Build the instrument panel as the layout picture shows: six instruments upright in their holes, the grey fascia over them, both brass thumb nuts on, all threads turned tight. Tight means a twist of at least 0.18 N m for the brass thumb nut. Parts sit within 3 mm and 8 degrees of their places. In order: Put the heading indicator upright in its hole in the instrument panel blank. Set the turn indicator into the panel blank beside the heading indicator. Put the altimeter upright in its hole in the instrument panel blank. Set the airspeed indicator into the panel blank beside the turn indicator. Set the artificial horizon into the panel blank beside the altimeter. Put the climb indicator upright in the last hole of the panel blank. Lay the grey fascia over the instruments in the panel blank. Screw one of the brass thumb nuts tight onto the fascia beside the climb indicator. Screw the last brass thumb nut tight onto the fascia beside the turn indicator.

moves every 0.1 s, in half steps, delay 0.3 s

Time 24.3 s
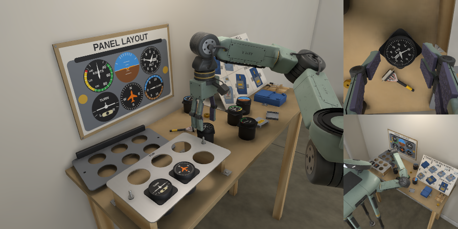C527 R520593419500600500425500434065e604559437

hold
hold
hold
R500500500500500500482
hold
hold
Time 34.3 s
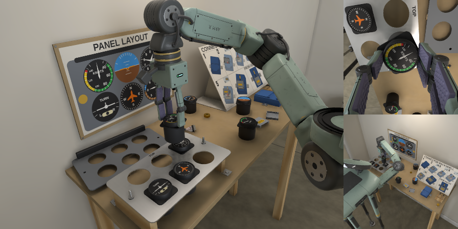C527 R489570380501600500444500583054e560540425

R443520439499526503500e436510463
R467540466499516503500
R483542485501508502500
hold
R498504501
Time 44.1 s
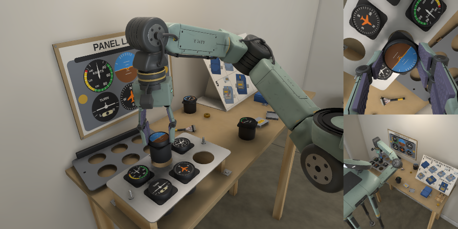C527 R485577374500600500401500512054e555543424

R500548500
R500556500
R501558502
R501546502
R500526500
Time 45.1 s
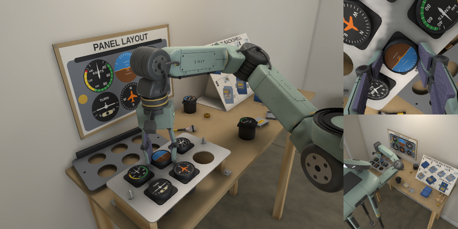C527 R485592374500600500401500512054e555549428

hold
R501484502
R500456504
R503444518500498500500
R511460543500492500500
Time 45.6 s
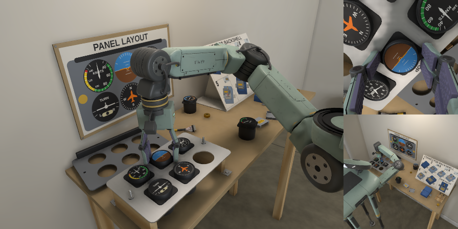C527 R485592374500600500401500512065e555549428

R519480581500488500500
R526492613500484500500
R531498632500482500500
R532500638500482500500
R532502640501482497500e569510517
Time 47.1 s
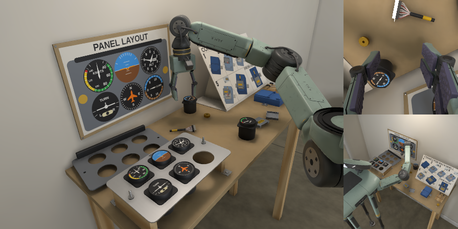C527 R505583460500600499404500471065e585556437

R507552545
R500548517e515516505
R500526504e511502500
hold
hold
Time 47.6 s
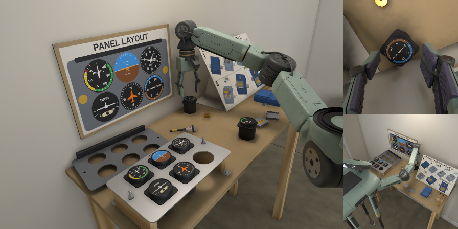C527 R510591482500600499408500461065e583560439

R498500501
R499510503
R501528502
R503530501
R502516499
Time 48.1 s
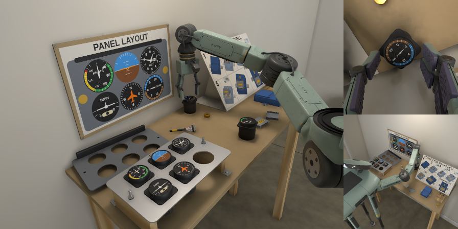C527 R510593482500600500408500461065e584561439

hold
hold
hold
R498500501500498500482
hold
hold
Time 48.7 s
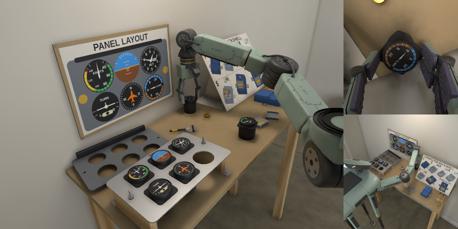C527 R510597482500600500408500461065e585563440

hold
hold
hold
hold
R500500500500500500490
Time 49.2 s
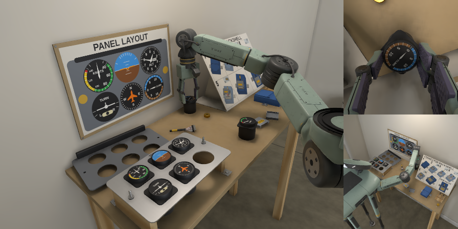C527 R510597482500600500408500460054e585563440

R500480500
R500446500
R500408489500502500500
R501384471502504499500
R501390437502508499500
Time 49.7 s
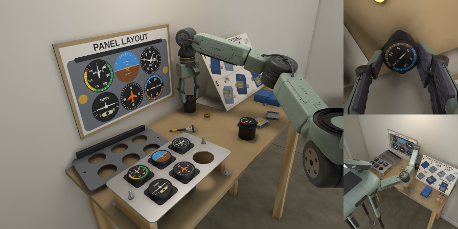C527 R510592482500600500408500460054e584561439

R504424402500512500500
R505462377500514500500
R506486364498516501500
R504498359497518499500
R504500354497518499500
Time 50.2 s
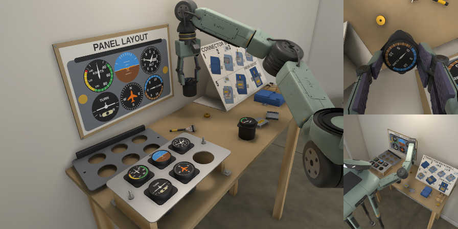C527 R511571466500600501406500467054e584550435

R505500356497518499500e526474483
R506500358496518501500e519470482
R505500356498518501500e510468481
R503502357497518499500e488486492
R502502355497518499500e470496499
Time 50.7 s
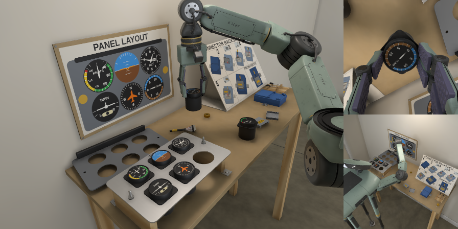C527 R512570425500600501401500484054e595543430

R503502352497516499500e452502504
R504500365498516501500e440504507
R504504382498514501500e444500501
R503520415496510500500e448512506
R501540448497506499500e463526515
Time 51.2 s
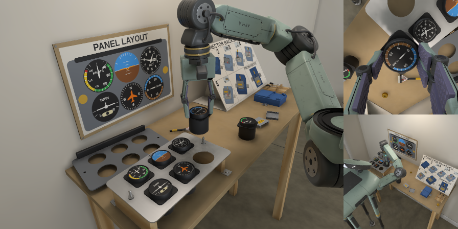C527 R513570388500600502400500499054e586540429

R499542477
R500522494498502501500
hold
hold
R500500500
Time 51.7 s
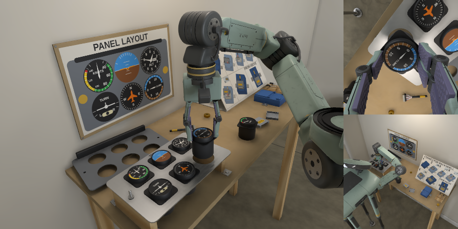C527 R513577376500600500400500504054e579543431

R500508500500498500500
R500520500
R501536502500498500500
R501552502500498500500
R499560503
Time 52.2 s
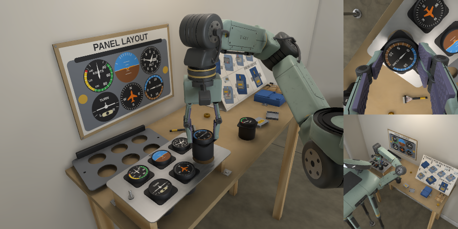C527 R513579376500600500400500504054e579544432

R498552501
R500536500
R500516500
hold
hold
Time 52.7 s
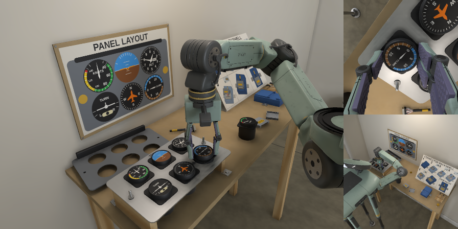C527 R513591376500600500400500503054e579549434

R500502500500500500510
hold
R500502500
hold
R498486501
R498458501
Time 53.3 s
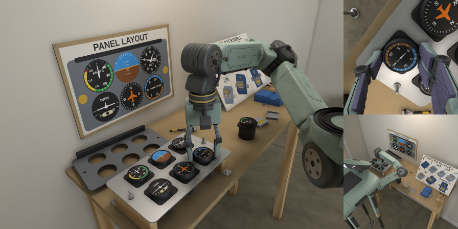C527 R513592376500600500400500503060e579550435

R485446506500506500500
R462458517500516500500
R433478531500528500500
R403492543500538500500e441502491
R384498550500544500500e424506487
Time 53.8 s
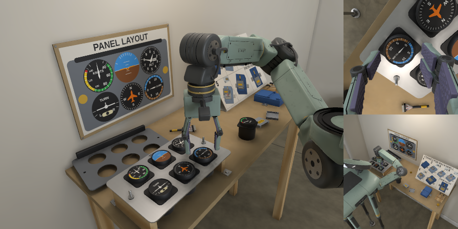C527 R511584377500600500400500506064e577546432

R377504553500548500500e425496478
R374502557503552501500e425490470
R372500558503552503500e412514473
R376508556503548503500e408528474
R383526551501546504500
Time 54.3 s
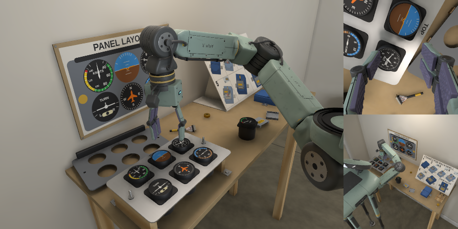C527 R487583387501600499407502538064e563545429

R405550542501538504500
R431574532503528501500
R456586520503518501500
R478582509
R493556503
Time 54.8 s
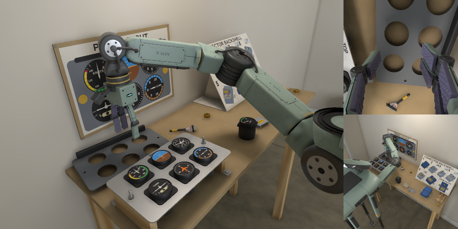C527 R455589402501600499433501574064e539552421

R498528501
hold
hold
hold
R503518501
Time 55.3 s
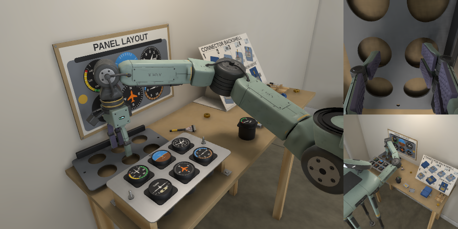C527 R451604404500600500437500578064e538558423

R503532501500502500500
R503528501
hold
hold
hold
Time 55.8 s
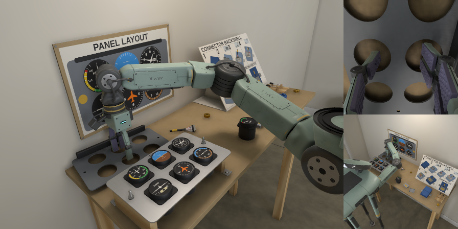C527 R451609404500600500438500578064e538560424

R500500500500500500460
R500500500500500500460
R500500500500500500460
R500500500500500500464
hold
hold
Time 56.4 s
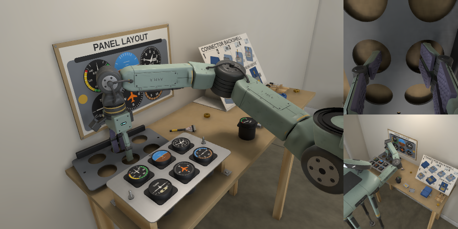C527 R451609404500600500438500578057e538560424

hold
hold
hold
hold
R500498500
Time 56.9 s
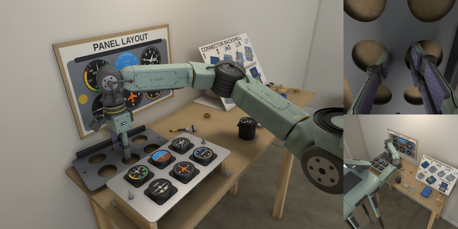C527 R451609404500600500438500578031e538560424

R501490497
R502484495
R504494494
R505508496
R502512499
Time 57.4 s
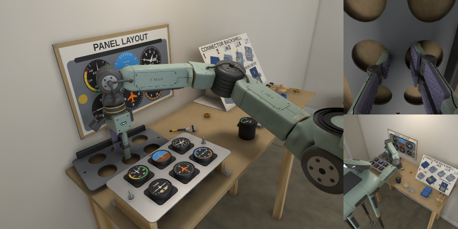C527 R451607403500600500438500578030e538559424

hold
hold
hold
R500500500500500500510
R500500500500500500508
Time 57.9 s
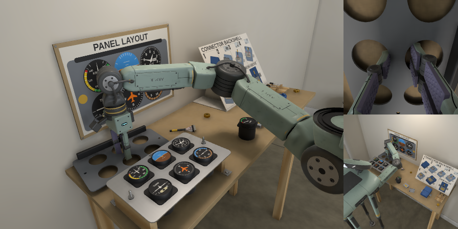C527 R452608403500600500438500578030e539560424

hold
hold
R500484500
R500456500
R492444512504500505500
R476452531510500509500
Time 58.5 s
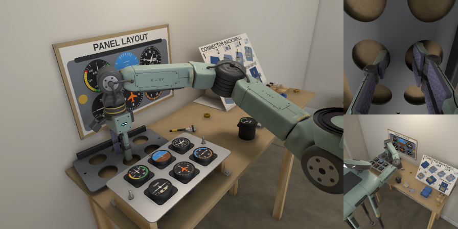C527 R452608403500600500438500578039e539559424

R462472550516500513500
R452490558521500515500
R454500557519500516500
R467502541513500512500
R483504522509500507500
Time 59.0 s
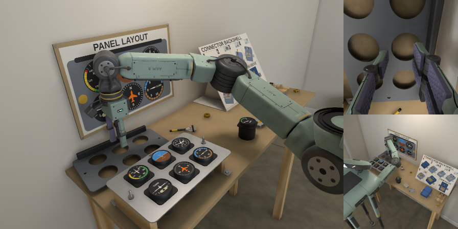C527 R448598409495600506438492578039e538555421

R492502507
hold
hold
hold
R498520501
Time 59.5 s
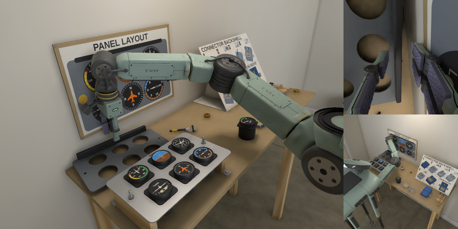C527 R440598417486598518439478576038e537554420

R498538501
R500534500
R500516500
hold
hold
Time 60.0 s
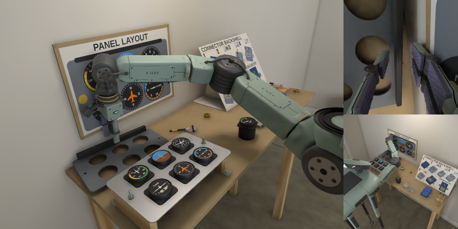C527 R440602417486597518439477576038e537556421

R499502503500500500462
hold
hold
hold
hold
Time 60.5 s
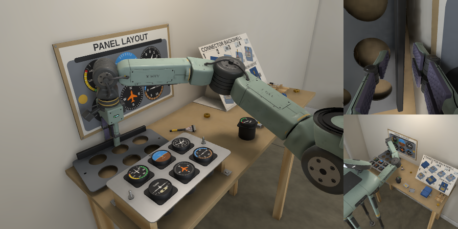C527 R440603418486597518439477576037e537556422

hold
hold
hold
hold
hold
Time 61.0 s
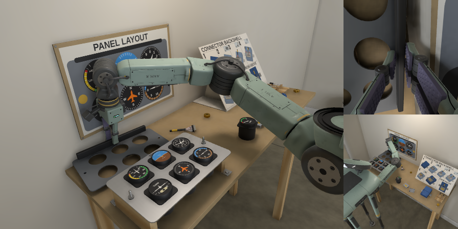C527 R440603418486597518439477576014e537557422

R501482497
R503448497
R508412493
R514386486500500500500
R529382469497498497500
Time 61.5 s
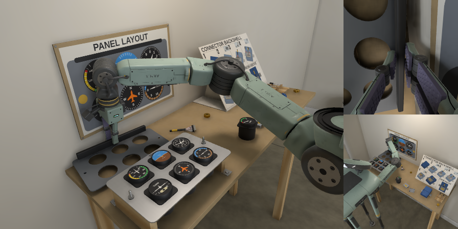C527 R440602418486598517439478576013e537556421

R552396447493494494500
R572430428490492491500
R589462415487490488500
R594488411486488486500e541496522
R594500411486488486500e527518530
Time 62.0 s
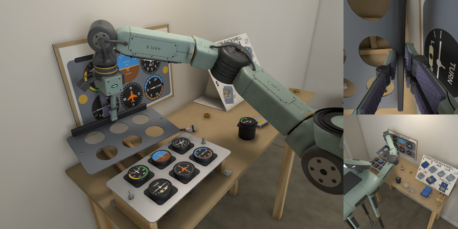C527 R449574409488598514437481575012e542542416

R586512418488490486500e520524529
R574530432488492487500
R552546451492494490500
R527554476
R511546489497500497500
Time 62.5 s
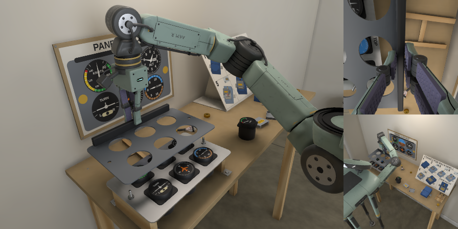C527 R470571388495600504429494570012e549543422

R503524497
hold
hold
hold
R503506501501500502500
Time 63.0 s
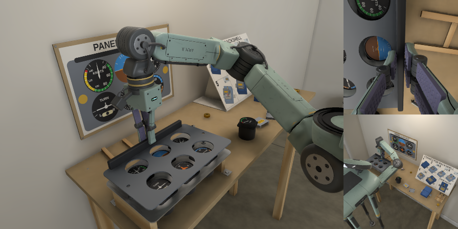C527 R477582382500600501427499569012e551548426

R503514501504500505500
R502518499
R502518499
R500520500
R500520500
R500512500
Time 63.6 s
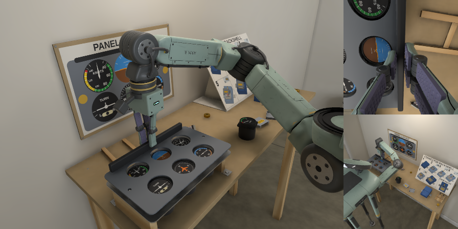C527 R477585381497600503427496568012e552549427

hold
hold
E492500
E468500
E435500
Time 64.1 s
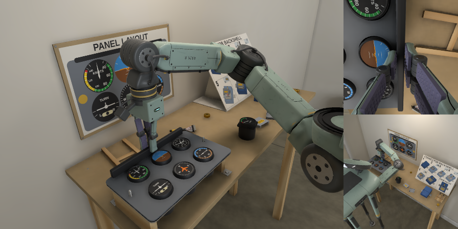C527 R477588381498600502427497568012e552550427

E404500
E388500
E392500
E416500
hold
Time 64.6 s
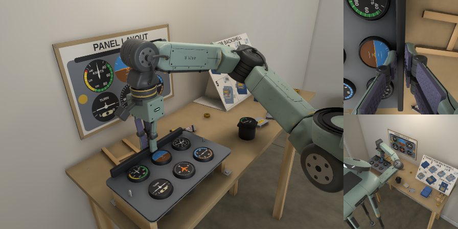C527 R477588381498600502427497568012e552550427

hold
hold
hold
hold
hold
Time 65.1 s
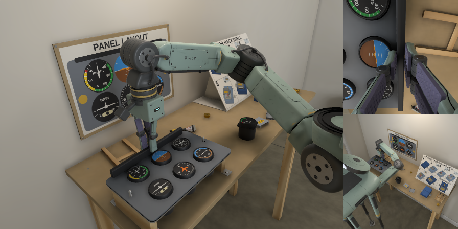C527 R477588381498600502427497568012e552550427

hold
R500500500500500500525
hold
hold
hold
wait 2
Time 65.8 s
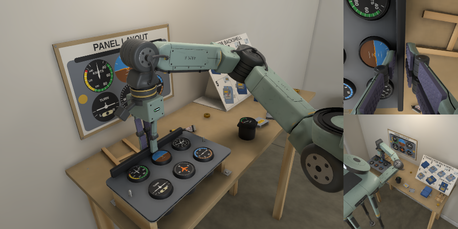C527 R477588381498600502427497569024e552550427

R502492501
R501468503
R506454513500498500500
R521464534500494500500
R538484564500488500500
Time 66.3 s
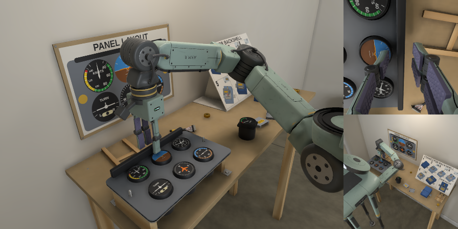C527 R478587382498600502427497568037e552550427

R555496594498482499500
R565500610499480497500
R568500616499480497500e595518529
R571500620499478497500e599510520
R571500623499478497500e601498509
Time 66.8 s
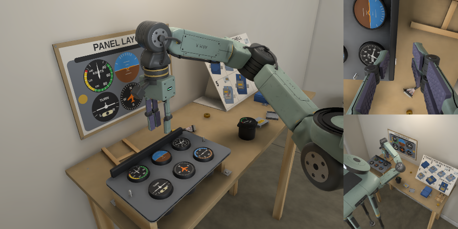C527 R487581397497600502421497561037e562550431

R571500623501478498500e592500504
R569500619501478498500e580504501
R569500619501478498500e571498495
R569500619499480497500e560502495
R566510613499480497500e551504494
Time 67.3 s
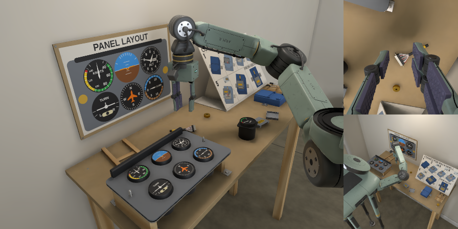C527 R505581429498600501410498544037e587553436

R562532608501480498500e546506494
R552554590501484498500e540520500
R538578564501488498500
R520592536
R506584513e522526502
